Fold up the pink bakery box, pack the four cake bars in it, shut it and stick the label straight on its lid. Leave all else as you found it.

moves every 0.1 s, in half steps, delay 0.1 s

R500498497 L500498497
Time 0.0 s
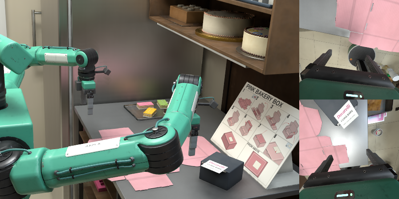C520 R536660567499600499536500407110e511618478 L444662655501600500536499407110e364623700

R500496497 L498496499
R497490498e500494503 L498490499e503492500
R497482498e500486503 L498482496e503482500
R497474498e500476503 L498474496e504472501
R500468497e502470504 L498466496e504466501
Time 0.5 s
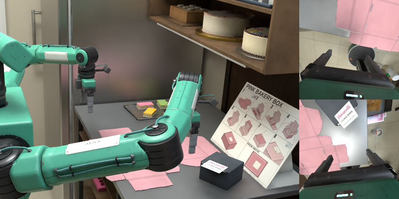C520 R536657567499600499536500407110e511616478 L444660655501600500536499407110e364621700

R500460497e502462504 L498458499e504460501
R500454497e500458503 L498452499e504454501
R497446498e500454503 L500446497e504450498
R497442498e499454504 L498444496e506452499
R500448497e499456504 L498450496e506454499
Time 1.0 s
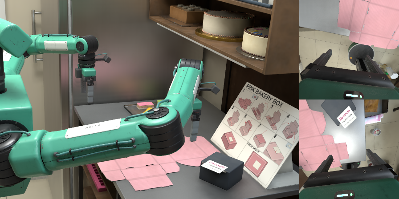C520 R536645567499600499536500407110e511605478 L444648655501600500536499407110e364611700

R500458497e500460503 L498456499e504458501
R500456497e500458503 L500454497e504454501
R498454496e500458503 L500454497e503454500
R498456496e500460503 L498456496e503456500
R497460498e502464504 L497460498e504460501
